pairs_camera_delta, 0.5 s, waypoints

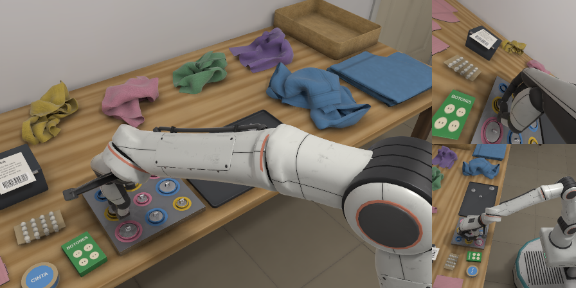R -222 141 932, -1 76 65, -49 -57 66, 0, tips 25 55 154, 26 77 157, 10 63 92, -15 59 82, -31 59 74. Camera 1529, 2 -76 -65

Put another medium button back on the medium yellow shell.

position x=+0 y=+6 z=+5 rotation rx=+0.1 ry=-0.5 rz=-0.3 grip=+1 thumb thumb_x=+1 thumb_y=+3 thumb_z=-2 index index_x=+1 index_y=-3 index_z=-2 middle middle_x=+0 middle_y=-1 middle_z=+1 ring ring_x=+0 ring_y=-1 ring_z=+0 little little_x=+1 little_y=+0 little_z=+0
